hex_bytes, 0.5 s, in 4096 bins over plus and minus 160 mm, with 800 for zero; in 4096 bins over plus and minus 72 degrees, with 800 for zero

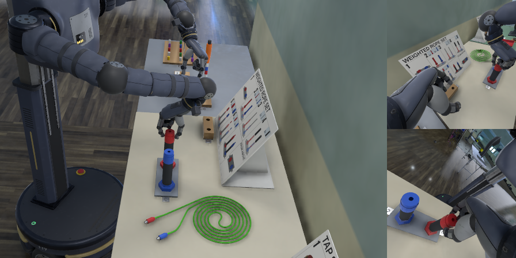R -7 873 1179, 0 100 1, -100 0 10, 21, tips 15 22 125, 15 71 126, 6 44 74, -10 40 66, -22 39 60. L 59 781 1460, -23 88 -41, -86 1 50, 32, tips 14 -14 124, 15 -79 126, 6 -43 74, -10 -40 66, -22 -39 60. Base. Camera 1024, 5 58 81, 100 -9 0

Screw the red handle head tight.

8008007FD7FF80A8AEF9C80F89C7D78177537D48017FF7D88018017DD7F88007EF800800800800800800AB5800800800800800800800800800800800800800800800800800800
